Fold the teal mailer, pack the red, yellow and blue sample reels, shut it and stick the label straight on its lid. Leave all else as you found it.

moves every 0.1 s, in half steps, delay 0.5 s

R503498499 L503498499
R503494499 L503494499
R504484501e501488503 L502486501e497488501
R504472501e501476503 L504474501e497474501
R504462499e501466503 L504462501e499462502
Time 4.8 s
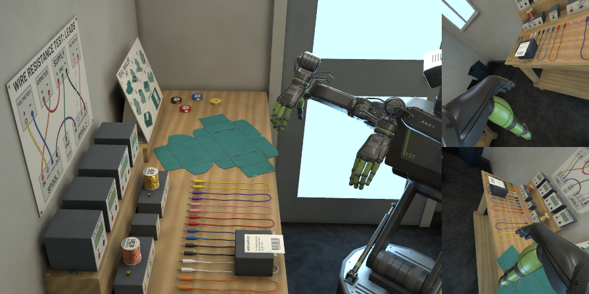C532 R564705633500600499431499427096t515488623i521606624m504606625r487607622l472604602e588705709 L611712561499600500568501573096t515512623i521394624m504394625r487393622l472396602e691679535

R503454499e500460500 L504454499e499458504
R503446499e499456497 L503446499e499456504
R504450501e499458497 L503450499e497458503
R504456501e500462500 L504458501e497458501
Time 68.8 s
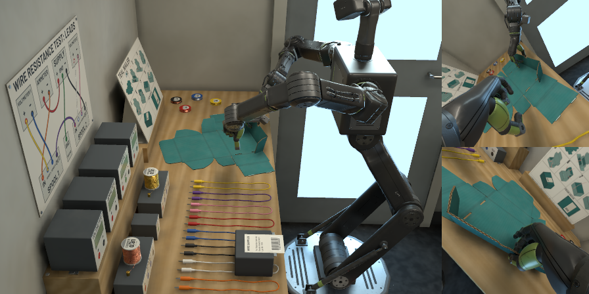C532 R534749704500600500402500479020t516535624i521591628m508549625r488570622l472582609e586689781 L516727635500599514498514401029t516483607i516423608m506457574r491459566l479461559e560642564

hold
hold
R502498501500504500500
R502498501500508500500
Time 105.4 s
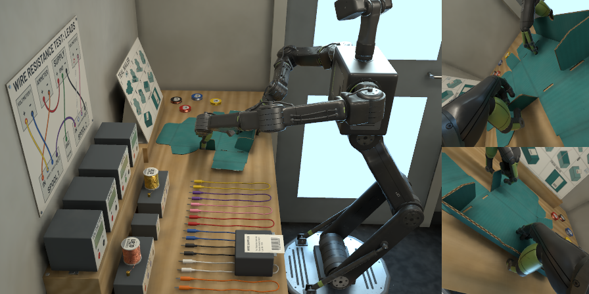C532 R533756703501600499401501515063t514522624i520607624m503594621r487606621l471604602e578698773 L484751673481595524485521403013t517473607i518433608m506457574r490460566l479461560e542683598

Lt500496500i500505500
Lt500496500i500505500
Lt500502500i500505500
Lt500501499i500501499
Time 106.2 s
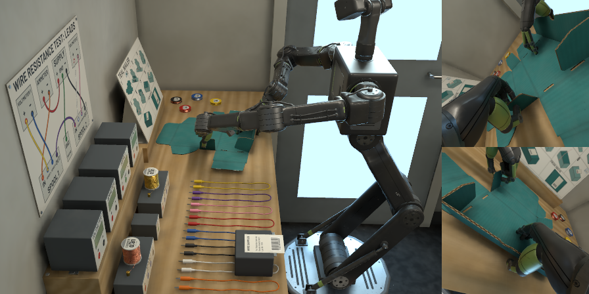C532 R533756703501600499401501515063t514522624i520607624m503594621r487606621l471604602e578698773 L484751674481595524485521403001t517467607i519444608m506457574r490460566l479461560e542683598

Lt502483491i502511494m500500497r500500497l501499498
Li502512493m500500497l501500498
Lt502483490m500500497r500500497l500500498
Lm500500497r500500497l500500498
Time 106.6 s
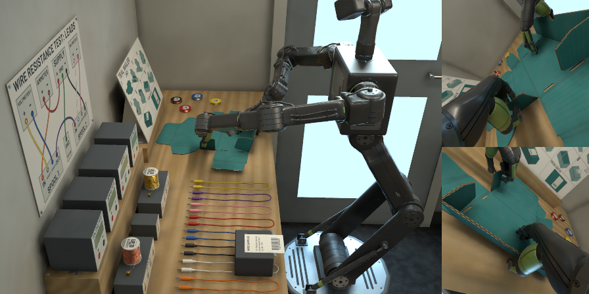C532 R533756703501600499401501515063t514522624i520607624m503594621r487606621l471604602e578698773 L484751674481595523484521403000t518466606i520449605m506456574r490460565l478461558e542683598

Lt502482489m500500497l500500498
Lm500500497r500499497l500499498
hold
Lm500500497l500499498
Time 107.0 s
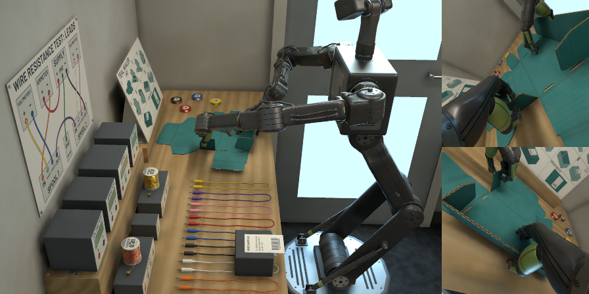C532 R533756703501600499401501515063t514522624i520607624m503594621r487606621l471604602e578698773 L484751674481595523484521403000t518465606i520451606m506455571r490460561l479460555e542683598

hold
Lm500500497r500499499l500499499
hold
hold
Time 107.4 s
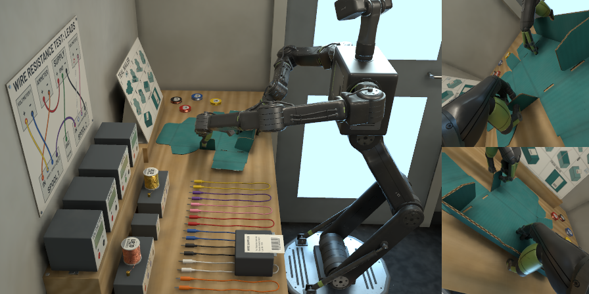C532 R533756703501600499401501515063t514522624i520607624m503594621r487606621l471604602e578698773 L484751674481595523484521403000t518465607i520451606m506454567r490460558l479460552e542683598

L504498499501500504500m500501499r499498499
L509494499501498509500
L513490498502498511500
L520486499503498516500
L526486499502496518500
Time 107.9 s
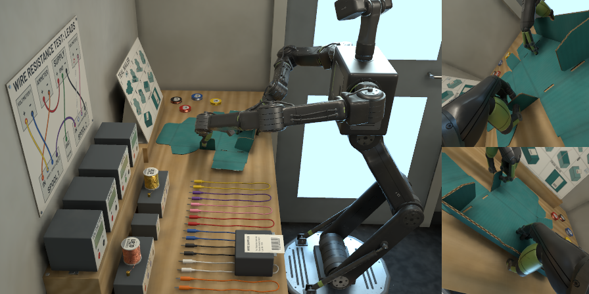C532 R533756703501600499401501515063t514522624i520607624m503594621r487606621l471604602e578698773 L484751674481595524484521403000t518465607i520451606m506454564r490458556l478458551e542683598

L530486498502496518500
Rm501502501 L530486498504496518500i503512490
Ri501496501m502502501 L531488496503496520500
Rm503502501 L533492497503496520500
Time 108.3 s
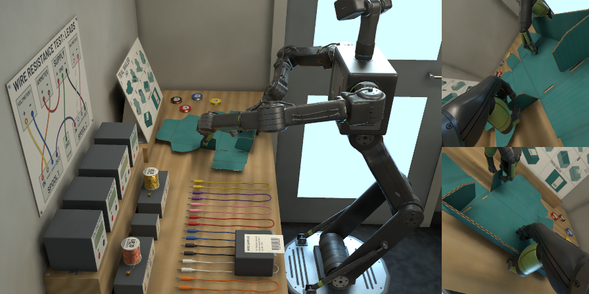C532 R533756703501600499401501515063t514522624i520606624m503594621r487606621l471604602e578698773 L485749674474593524484521403000t517464607i520451606m506455563r490457556l478458551e542681594

Rm503501502 L533494497503498516500
Ri500496502m503500502 L533498497503500510500
Ri499496502m502499502 L533502497
L533506497
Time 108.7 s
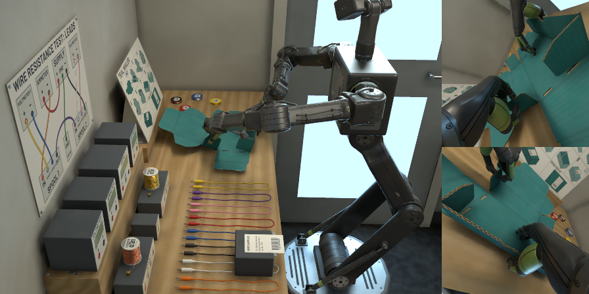C532 R533756703500600499401501515062t514523624i521606624m504594621r487606621l471604602e578698773 L490747673460588525485521403000t517464607i520450607m506455563r490457556l478458551e543676585

L530508498t505484491i503513489
L522508499
hold
hold
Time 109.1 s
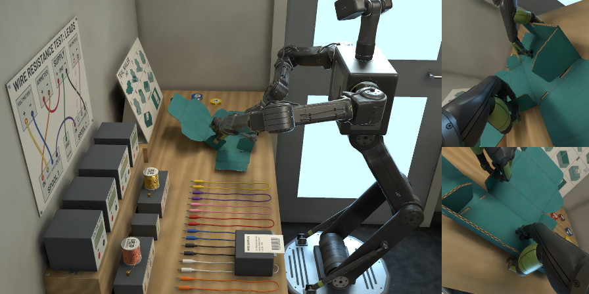C532 R533756703500600499401501515062t515523623i522606624m505594621r487606621l471604602e578698773 L495745672450582526485521403000t515464606i519450607m506455563r490457556l478458551e545673579

L506506502
L510508497499500497500t505485492i503514488
L521512476499496497500
L535514455498492499500
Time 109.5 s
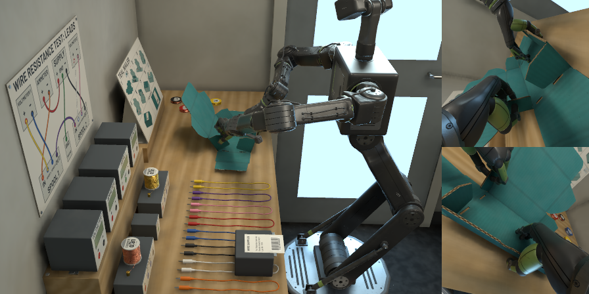C532 R533756703501600499401501516061t515523623i522606624m505594621r487606621l471604602e578698773 L500746671450582526485521403000t515463606i520449607m506455563r490457556l478458551e545671578

L534512465
Ri498501499m498502501 L522510485
Ri496502499m497502501 L517512495
Ri495504498m496502501 L514514497
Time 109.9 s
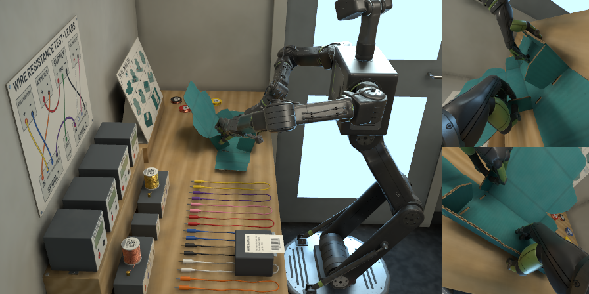C532 R533756703501600499401501516061t515523624i522606624m505594621r487606621l471604602e578698773 L501746671450583526485521403000t515463606i520449607m506455563r490457556l478458551e546671577

Ri495504498m496501501 L510510497
hold
Rm499499502
Rm501497502 L501506496
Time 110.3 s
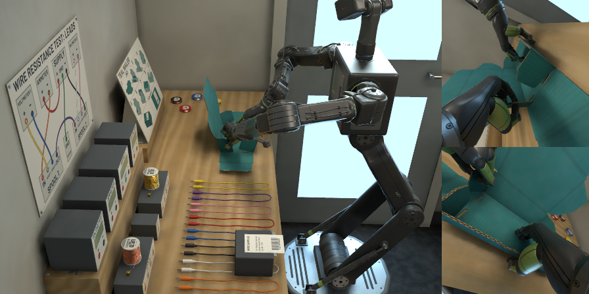C532 R534756702500600499401501515060t514524623i522605625m505594621r487606621l471604602e578698773 L506748666449582524488521403000t515463607i520449607m506455563r490457556l478458551e547669573

hold
hold
L501506498t506485491
hold
L500504500501498498500
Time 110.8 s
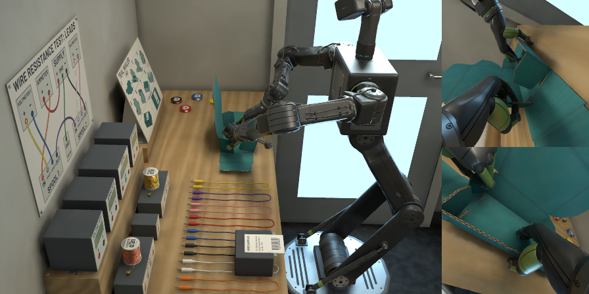C532 R534756702501600499401501514060t513524623i519606624m502594620r487606621l471604602e578698773 L507749665449583524488521403000t515464607i520449607m506455563r490457556l478458551e547670573

L500502506501492498500
L499498515499488497500
L500500519498492499500
L501502520
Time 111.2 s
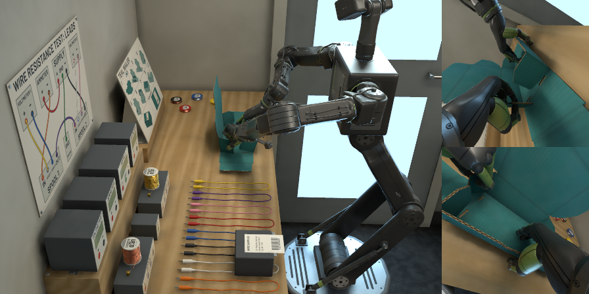C532 R534756702501600499401501514061t514524623i520605624m503594620r487606621l471604602e578698773 L508749665449583524488521403000t515464607i520449607m506455563r490457556l478458551e547670573

L502504511
hold
hold
L501506503
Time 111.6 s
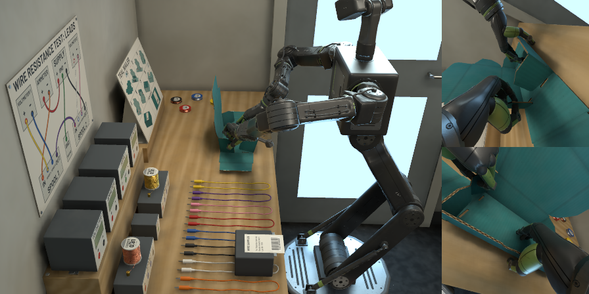C532 R534756702501600499401501514061t514524623i520605624m503594620r487606621l471604602e578698773 L508749667449583522492521402000t516464607i520449607m506455563r490457556l478458551e546667575

L504510506
L506512506
L507510505
hold
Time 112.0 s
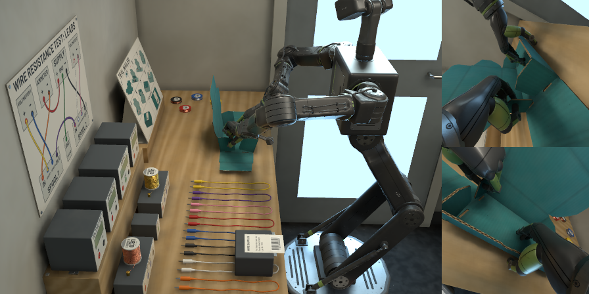C532 R534756702501600499401501514061t514524623i520605624m503594620r487606621l471604602e578698773 L508749669448583521494520402000t516463606i520449607m506455563r490457556l478458551e546666579

R507532509 Lt505486493i503515488
hold
L501508504
hold
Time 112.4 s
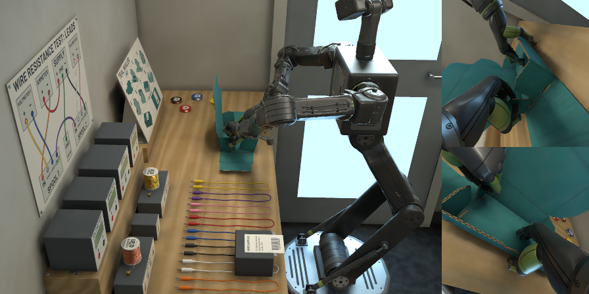C532 R534756702501600499401501514061t514524623i520606624m503594620r487606621l471604602e578698773 L509749670448583521494521402000t516463606i520449607m506455563r490457556l478458551e545667579

hold
Rt499492500i500501500m502501502
Rt497483501m503500502
Rt497485502m503499502
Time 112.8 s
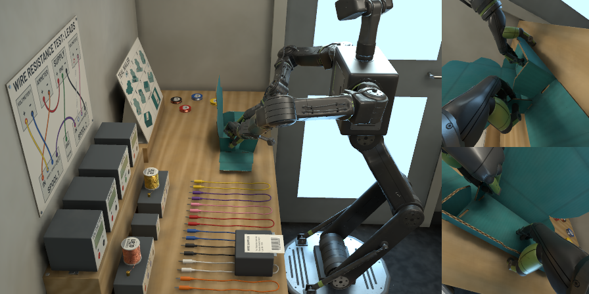C532 R534756702501600499401501514061t514524623i520606624m503594620r487606621l471604602e578698773 L509749670448583521494521402000t517463606i520449607m506455563r490457556l478458551e545667579

Rt496483500i499500500m503498502
Rt497483499
Rt496482498m502498502 Lt506486493i504515487
Rt498487498i499500500m501497502
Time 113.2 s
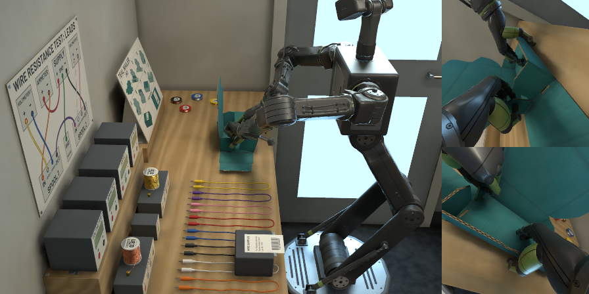C532 R534756702501600499401501514064t514521623i520606624m504594620r487606621l471604602e578698773 L509750670448583521494521402000t517463606i520449607m506455563r490457556l478458551e545667579

Rt498489498m500497502
Rt499490498m499497502 L499508502
Rt499491498m498497502
Rt499491497m497496502
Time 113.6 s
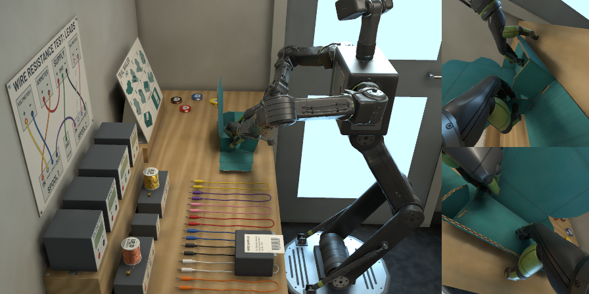C532 R534756702500600499401501515083t510502624i522606624m505594621r487606621l471604602e578698773 L509750670448583521494521402000t517463606i520449607m506455563r490457556l478458551e545667579

Rt499491496
R508528507t500491496
R508510507t501492496
R510492508501504485500t503494497
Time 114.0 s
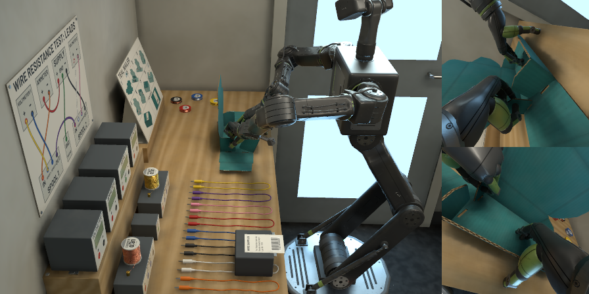C532 R534756702500600499401500515096t507487621i522606624m505594621r487606621l471604602e578698773 L509750670448583521494520402000t517463606i519449607m506455563r490457556l478458551e545667579

R507478509501506498500t501496498m500497502
R506470506503510514500t499499499m502503501
R509468505505510521500m502506501
R509468503505510521500t499499499m501507500
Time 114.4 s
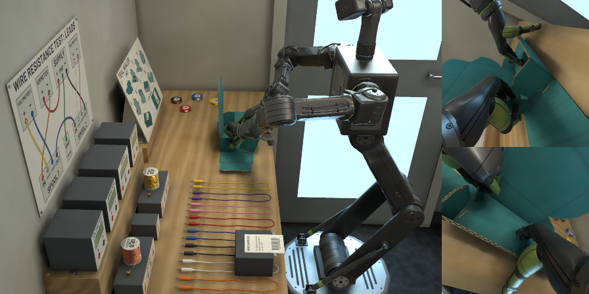C532 R534756702501600499401501514096t507476617i521606624m504594621r487606621l471604602e578698773 L509750670448583521494521402000t517463606i519449607m506455563r490457556l478458551e545667579

R505470504505510521500m500506500
R504470508506510524500t500499500m500505501
R499468527508506526500m500503501
R492468546506502524500m500503501e535474534
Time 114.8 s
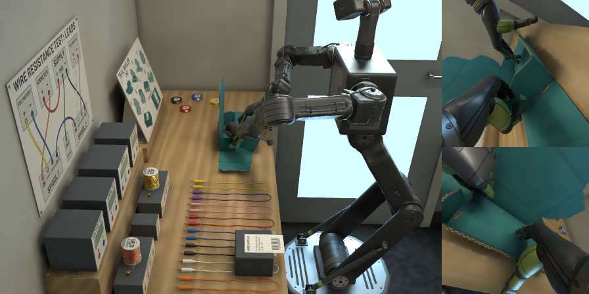C532 R535751704496600501402496520096t507471614i521606624m504593623r487607621l471604602e578697774 L509750670448583520494520402000t518464606i519449606m506455563r490457556l478458551e545667579

R487480555505500517500m500503500 L502506501
R484494550m500503501
R492500529501500503500m500503501 L503504499
R497498508m500503501
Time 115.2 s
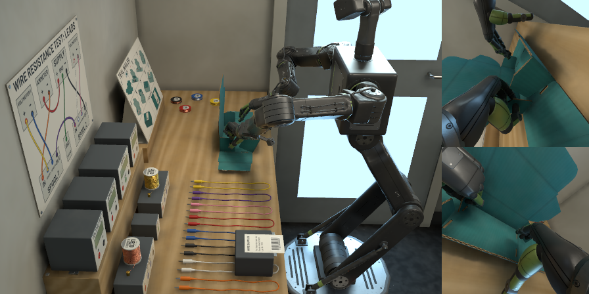C532 R535745706479598506406478526096t507473615i521606624m504600624r487607621l471604602e578698773 L509750670448583521494520402000t518464606i519449606m506455563r490457556l478458551e545667579

L501506498t505486494i504515487
R501500498
R498500499
R481500506499502497500
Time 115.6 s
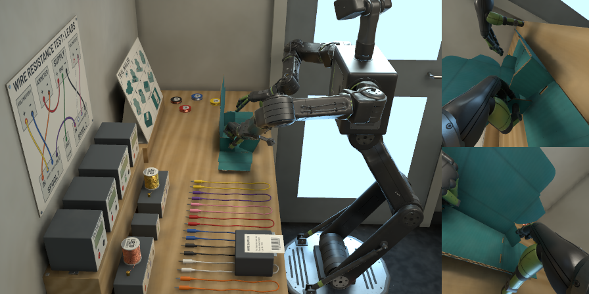C532 R531741718469595509409468526096t508475617i521606624m504604625r487607621l471604602e587693780 L509750670448583521494520402000t518464606i519449606m506455563r490457556l478458551e545667579

R466498511496504492500
R466498507496504488500
R474496501497502486500t501494497
R485498499497500486500t502494496
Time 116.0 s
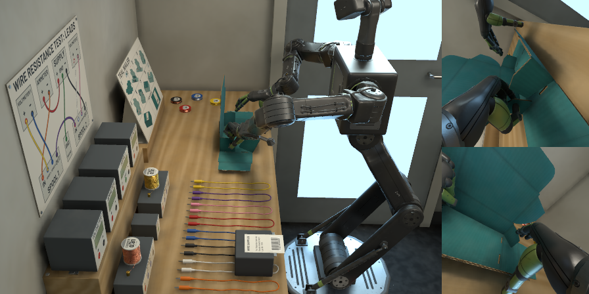C532 R531742718469595509409467525096t507475617i521606624m504607626r487607621l471604602e588693781 L509750670448583521494520402000t518464606i519449606m506455563r490457556l478458551e545667579

R490500499496498488500t504493496
R496500501496500492500t502494496
Rt499498499 L503504499
Rt497501500
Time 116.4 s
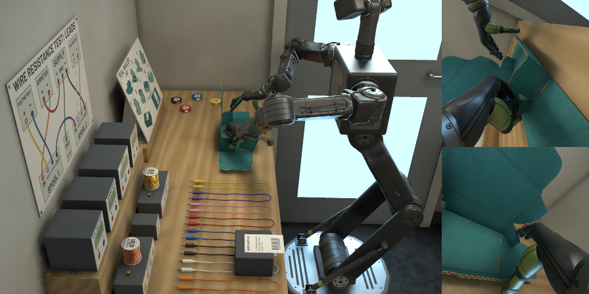C532 R526742720474596508408473528096t507474616i521606624m504607626r487607621l471604602e587691781 L509751670448583521494520402000t518464606i519450606m506455563r490457556l478458551e545667579

hold
Rt497501500
Rt499501501
R501498496 L503506499
